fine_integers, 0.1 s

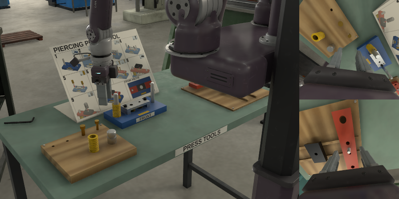R 451 -406 43, 0 0 -100, 100 -7 0, 64. L 408 214 120, 0 -1 -100, 62 -78 1, 43. Base. Camera -466 813 594, 67 -61 -42, -68 -73 -2
45108,-40600,4268,-23007,-21376,-83,6388,40832,21381,12014,29578,10306,-72,4295,0,0,0

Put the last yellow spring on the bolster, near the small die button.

45116,-40608,4266,-23008,-21377,-78,6388,37766,25762,10928,29379,11108,-144,4295,7,-2,0
